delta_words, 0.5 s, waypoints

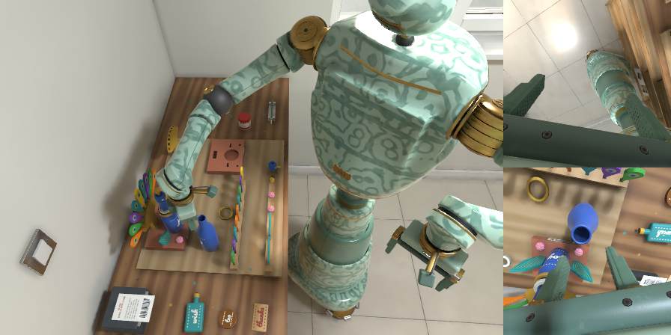R -229 898 486, 0 100 -1, 32 -1 -95, 50. L 321 740 269, 0 100 0, -70 0 71, 110. Base. Camera 1126, -4 80 60, 100 5 0

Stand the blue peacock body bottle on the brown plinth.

R right 27 down 37 away 10 tipaway 1 L right 0 B500500500
